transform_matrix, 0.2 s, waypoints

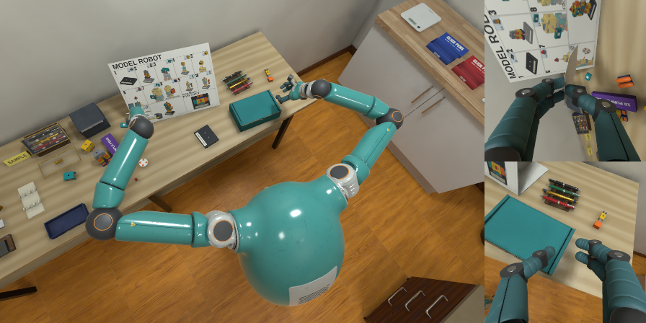R 575 -243 927, 59 26 -77, 54 -83 14, 31, tips 0 -24 146, 12 24 147, -12 23 146. L 634 389 997, 74 13 -66, -68 17 -72, 0, tips 0 7 145, 12 -6 146, -12 -6 146. Base. Camera 20 240 1877, 30 -19 -94, -36 -93 7
right matrix: 0.600 0.544 0.586 0.575 0.498 -0.828 0.259 -0.243 0.626 0.136 -0.768 0.927; gripper: 0.031; thumb: 0.000 -0.024 0.146; index: 0.012 0.024 0.147; middle: -0.012 0.023 0.146
left matrix: -0.019 -0.677 0.736 0.634 -0.977 0.170 0.131 0.389 -0.214 -0.716 -0.664 0.997; gripper: 0.000; thumb: 0.000 0.007 0.145; index: 0.012 -0.006 0.146; middle: -0.012 -0.006 0.146
base: 0.000 0.000 0.000

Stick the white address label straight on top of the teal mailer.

right index: 0.012 0.023 0.146
left matrix: -0.163 -0.645 0.747 0.624 -0.965 0.262 0.015 0.330 -0.206 -0.718 -0.665 0.997; thumb: 0.000 0.000 0.142; index: 0.012 -0.001 0.144; middle: -0.012 0.001 0.144
